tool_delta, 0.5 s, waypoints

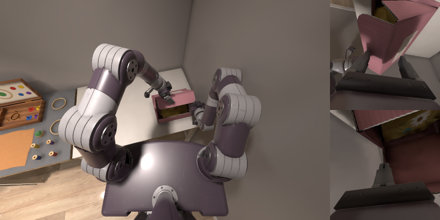R 178 716 460, -18 34 92, -98 -6 -18, 2. L 31 646 438, 44 89 10, -23 0 97, 80. Base. Head 0 62. Camera 1651, 0 88 47, 100 0 0

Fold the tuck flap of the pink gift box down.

R499498495500502500512 L500500499500500500500 B500500500
